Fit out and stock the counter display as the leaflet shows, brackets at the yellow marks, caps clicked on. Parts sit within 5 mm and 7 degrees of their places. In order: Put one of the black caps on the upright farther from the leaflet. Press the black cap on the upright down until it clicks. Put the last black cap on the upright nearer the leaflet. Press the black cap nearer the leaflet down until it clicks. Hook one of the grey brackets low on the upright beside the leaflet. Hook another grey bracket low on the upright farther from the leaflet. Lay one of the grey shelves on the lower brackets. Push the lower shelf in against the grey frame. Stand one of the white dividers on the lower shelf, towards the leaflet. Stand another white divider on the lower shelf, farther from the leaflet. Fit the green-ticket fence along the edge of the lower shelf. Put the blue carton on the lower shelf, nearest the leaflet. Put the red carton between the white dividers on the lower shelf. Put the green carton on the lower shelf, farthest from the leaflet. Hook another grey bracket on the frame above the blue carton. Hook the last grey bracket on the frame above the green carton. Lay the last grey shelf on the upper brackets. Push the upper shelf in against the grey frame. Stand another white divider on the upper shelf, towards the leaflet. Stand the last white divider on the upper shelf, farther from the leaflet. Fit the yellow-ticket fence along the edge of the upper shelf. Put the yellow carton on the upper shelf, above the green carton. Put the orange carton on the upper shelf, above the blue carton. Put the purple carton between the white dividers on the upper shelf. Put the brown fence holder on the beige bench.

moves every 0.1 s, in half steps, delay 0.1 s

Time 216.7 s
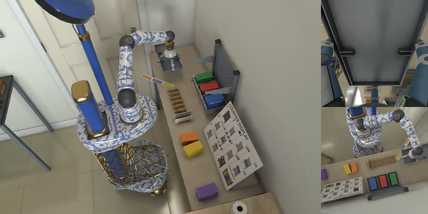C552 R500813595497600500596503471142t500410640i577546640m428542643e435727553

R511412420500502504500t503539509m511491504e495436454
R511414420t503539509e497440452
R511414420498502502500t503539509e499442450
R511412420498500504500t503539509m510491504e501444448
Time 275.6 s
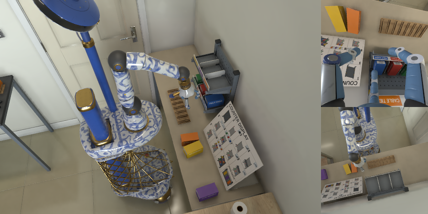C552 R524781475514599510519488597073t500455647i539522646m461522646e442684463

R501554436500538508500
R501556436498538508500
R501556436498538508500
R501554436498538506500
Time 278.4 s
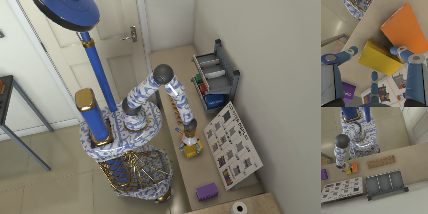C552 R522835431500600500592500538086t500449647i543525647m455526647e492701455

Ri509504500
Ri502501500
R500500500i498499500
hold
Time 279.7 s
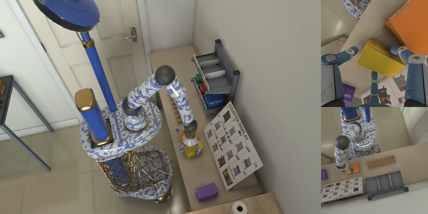C552 R523838430500600500592500538082t500451647i543525647m459523646e494703454

Rt500501500i499499500m501500500
Rt500504499i494496499m506497499
R500500500t500501500i498499500m501500500
Rt500505500i496498500m504498500
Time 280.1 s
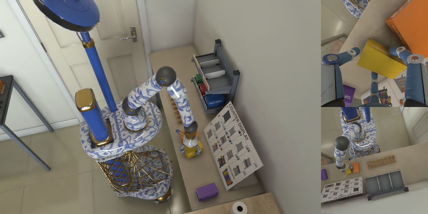C552 R523839429500600500592500538073t500455646i539522646m463522646e495704453

Rt500504500i496498500m504498500
Rt500505500m504498500
Rt500505500i496498500m504498500
Rt500499500i496498500m499500500
Rt500502499m504498499
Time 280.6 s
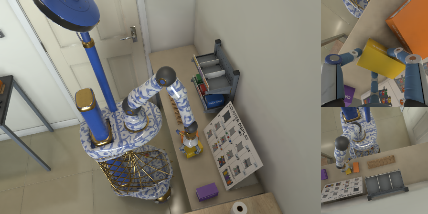C552 R523839429500600500592500538065t500460646i536521646m466520646e495704453

Rt500507499i491495498m510494498
Rt500512498i486492496m515492496
Ri486492496
Rt500509498
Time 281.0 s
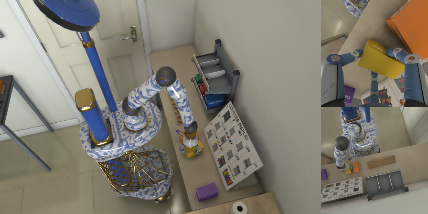C552 R523839429500600500592500538060t500462646i534519646m467519646e495704453

Ri486493496
hold
R500490500i486494496
R500472500
R492448498
R482426496500502500500
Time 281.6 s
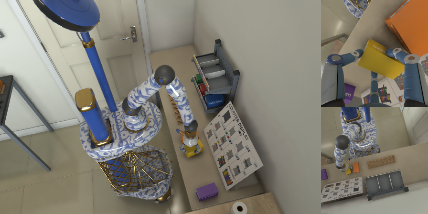C552 R523835429500600500592500539060t500462646i533519646m467518646e494702454

R470412495500504500500
R460402493
R458398503500504500500
R464398519
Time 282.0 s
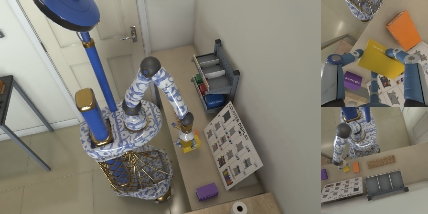C552 R516817428501600500593499537060t500462646i533519646m467518646e478692459

R479402542500504502500i486495497m514494497
R493410564500504502500
R505420578500504502500
R512426586500504500500
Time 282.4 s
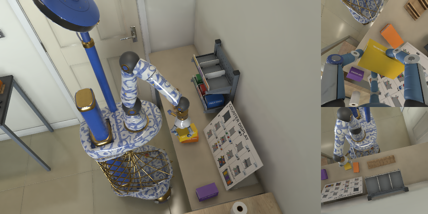C552 R512797438501600499594500534060t500463646i533519646m467519646e455685462

R516426590502504500500i486494496m515494496
R516428592502504500500
R516428592502504502500
R514428590
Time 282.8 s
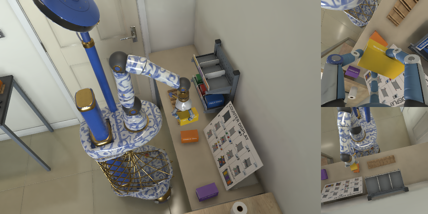C552 R515782456500600499595500531060t500463646i533519646m467519646e443684462

R514428590502504500500
R516428590
R516428592502504500500
R516428592
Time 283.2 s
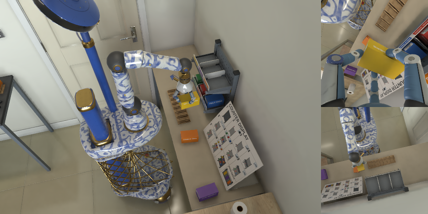C552 R518767474500600499596500529060t500463646i533519646m467519646e440684462

R514430590502504500500i486495496m516495496
R514430590
R514430590502502500500
R514428588502504500500
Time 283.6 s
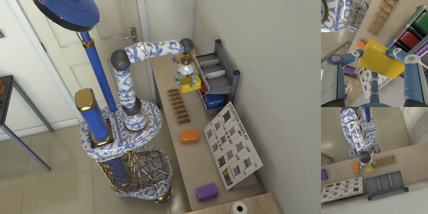C552 R521752493500600499596500527060t500463646i533519646m467520646e444684465

R514430588
R514430588502504500500
R516432588
R520436588502504500500
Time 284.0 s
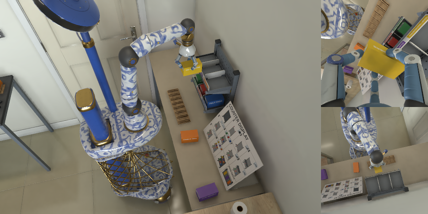C552 R524738511500600499597500524060t500463646i533519646m467520646e453685471

R535460575
R559498555500504500500
R565522531i485495496
R550526515
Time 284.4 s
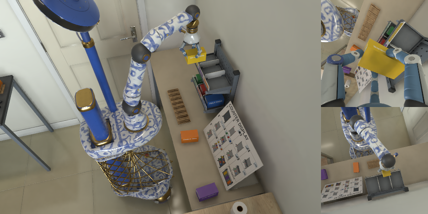C552 R533732525500600499598500521060t500463646i533519646m467520646e466689480

R528516505
R512506502
hold
hold
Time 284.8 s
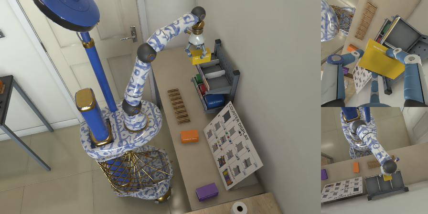C552 R538735526500600499598500521060t500463646i533520646m467520646e473692484

hold
B502504500
Rt500506498i484496496m516494495 B509514500
B519527500
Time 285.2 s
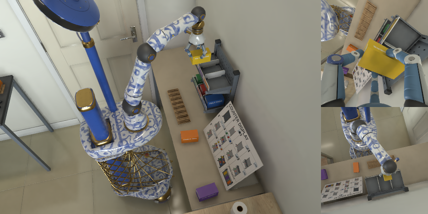C552 R539735527500600499598500521060t500463646i533520646m467520646e473692484

B526537500
B528540500
B524535500
B517524500
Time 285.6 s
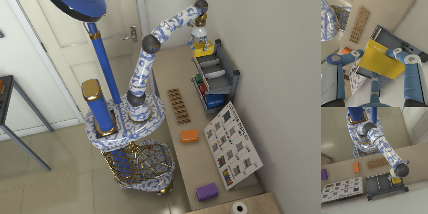C552 R544735545500600499598500521060t500464646i533520646m467520646e477692500

B507511500
hold
hold
hold
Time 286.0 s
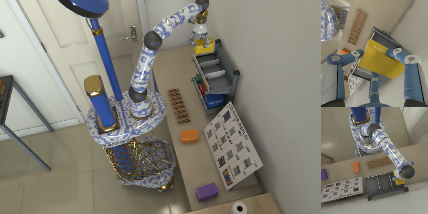C552 R545735549500600499598500521060t500464646i533520646m467520646e480692507

hold
hold
R500500498
R500514500
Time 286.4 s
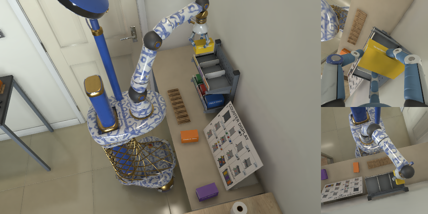C552 R546735550500600499598500521060t500464646i533520646m467520646e480692507

R502528500502500500500
R512534500
R524534502
R526528506
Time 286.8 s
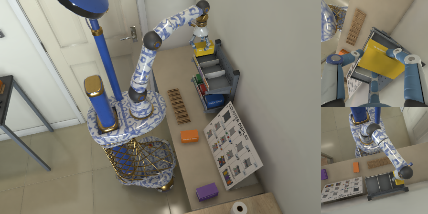C552 R548742550500600500598500521060t500464646i533520646m467520646e481692507

R522518506
R510506502
hold
hold
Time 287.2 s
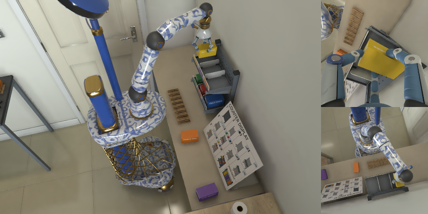C552 R551745551500600500598500521060t500464646i533520646m467520646e483694508

R500500500
R500502498
R498512494500502498500t500505499m516495495
R496524490498502496500
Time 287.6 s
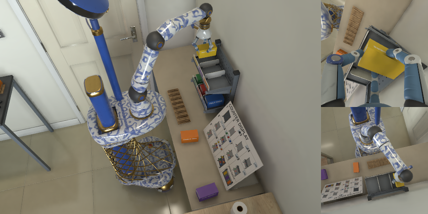C552 R551745550500600500598500521060t500464646i533520646m467520646e483694508

R496536492498502496500
R498540496
R500538498
R500532500
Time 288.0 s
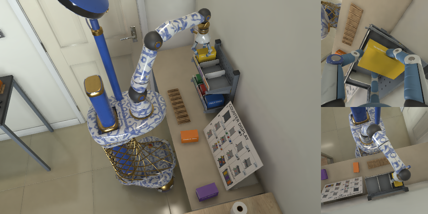C552 R550753549502600499598498520060t500463646i533520646m467520646e480692507

R500526500i484496496
R500520500t500504499i488497497m513496497
R500510500t500501500i496499499m504499499
Rt500499500i501500500m499500500
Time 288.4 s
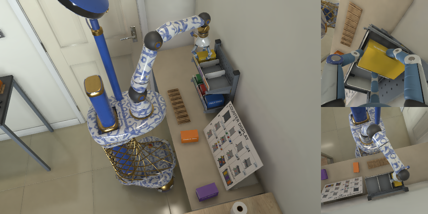C552 R551758549502600499598498520060t500463646i533520646m467520646e480692507

Rt500499500i501501500m499501500
Rt500498500i501501500m499501500
Rt500497500i501501500m499501500
Rt500496500i503502500m497502500
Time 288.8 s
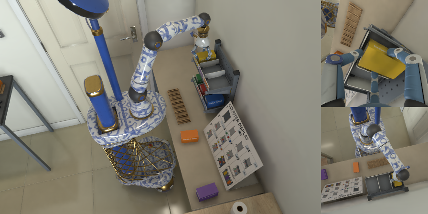C552 R550758549502600499598498520064t500461646i536521646m465521646e480692507

hold
Rt500498500i502501500
Rt500498500
R500496500
R500480500t500498501
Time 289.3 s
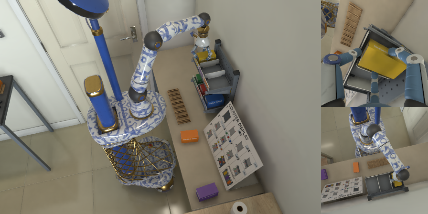C552 R550758549502600499598498520071t500458646i538522646m462522646e480692507

R496464498t500496501i503501500m497501500
R480454494t500495500i505502500m495502500
R458454491500502500500t500496500i504502500
R428470483
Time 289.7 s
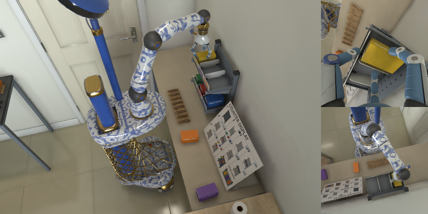C552 R549752549502600499598498520076t500454647i540523646m460523646e479692506

R406492474500502500500
R405514458500504502500
R423532441
R453550427500504502500
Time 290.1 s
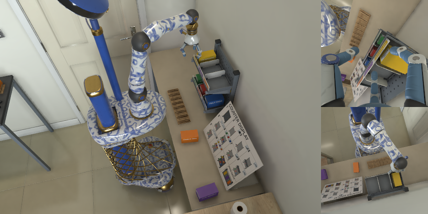C552 R532750543503600500598497518081t500452646i542524646m458524646e463686498

R475562418
R488568414498502502500
R494568414498504502500
R494568414
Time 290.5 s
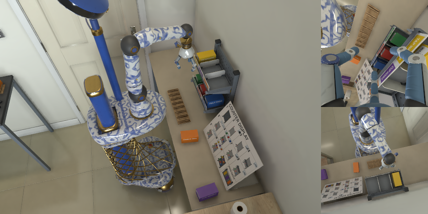C552 R524762527502600500599498516081t500452646i542524646m458524646e453684490

R492568414500502500500
R494568414500502500500
R494568412498504500500
R494568414498504500500
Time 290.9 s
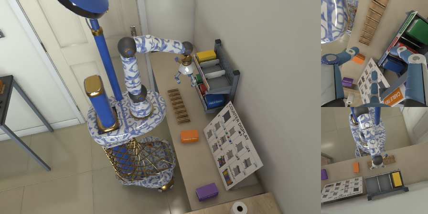C552 R523777509501600500599499514081t500452646i542524646m458524646e450684487

R494568412
R494568412498504500500
R494568414
R494568414498504500500
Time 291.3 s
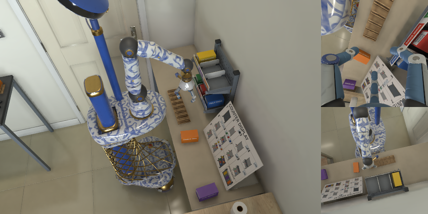C552 R522791491501600500599499511081t500452646i542524646m458524646e453684487

R494568412
R494570412
R494570414498502500500
R494568414498504500500
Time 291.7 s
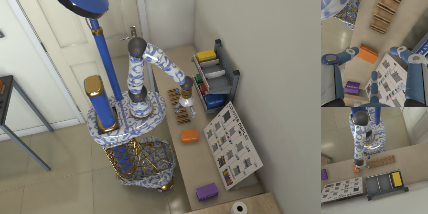C552 R520805473501600500600499510081t500452646i542524646m458524646e464686487

R494568416498504500500
R495570428
R497570448
R500556474
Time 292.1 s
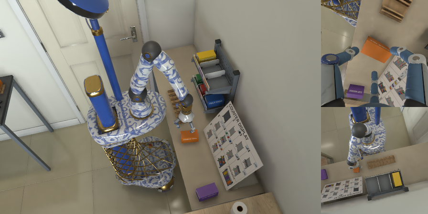C552 R519820457500600500600500507081t500452646i542524646m457524646e481690483

R500540490
R500522498500502500500
hold
hold
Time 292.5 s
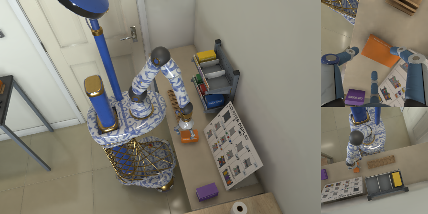C552 R518829453500600500600500507081t500452646i542524646m457524646e489695479

hold
hold
R498514506500498500500
R498530510
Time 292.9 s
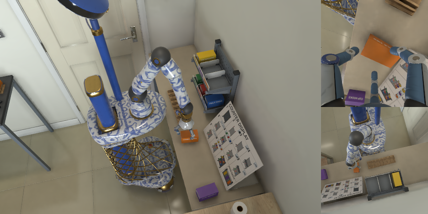C552 R519829453500600500600500507081t500452646i542524646m457524646e490695479

R498536508500498500500
R498534504
R498530502
R500526500
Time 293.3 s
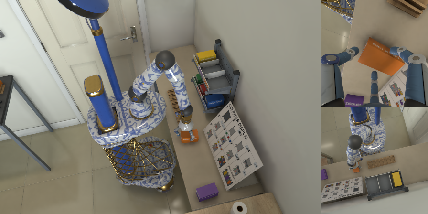C552 R518837455500600500600500508081t500452646i542524646m457524646e495698476

hold
R500504500
hold
Rt500505500i496497500m505498500
R500500500
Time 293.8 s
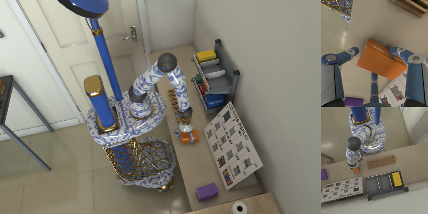C552 R518839455500600500600500508081t500452646i542524646m457524646e497701474

Rt500505500i496498500m505498500
Rt500505500i496498500m504497500
Rt500505500i496498500m504497500
Rt500505500i496498500m504497500
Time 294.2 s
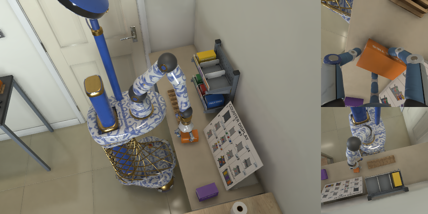C552 R518839455500600500600500508070t500457647i538522646m463522646e497701474

Rt500501500i496498500m504498500
Rt500499500i496498500m501500500
Rt500503500m503498500
Rt500508498i492495498m509495498
Rt500512497i486492496m514492496
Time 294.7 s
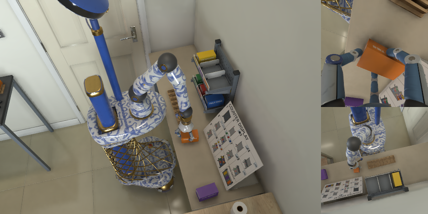C552 R518839455500600500600500508064t500460647i534520647m465520646e497701474

Rt500511497i486492496m515492496
Ri486493496
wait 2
Ri486494496m514494496
R500490500
R500472500
